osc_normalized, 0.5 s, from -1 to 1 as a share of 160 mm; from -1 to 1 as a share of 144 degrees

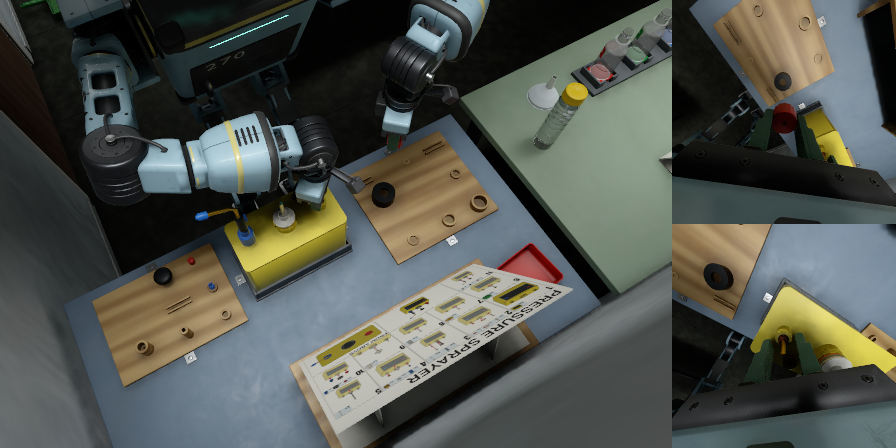R 469 -19 217, -1 1 -100, 69 -72 -2, 32. L 460 164 292, 0 0 -100, 73 -68 0, 31. Base. Camera 895 -215 1141, -35 20 -92, 49 87 0

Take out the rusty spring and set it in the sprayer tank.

[-0.001, 0.001, -0.002, 0.000, 0.000, 0.000, 0.84, 0.000, 0.000, 0.000, 0.000, 0.000, 0.000, 0.58, 0.000, 0.000, 0.000]
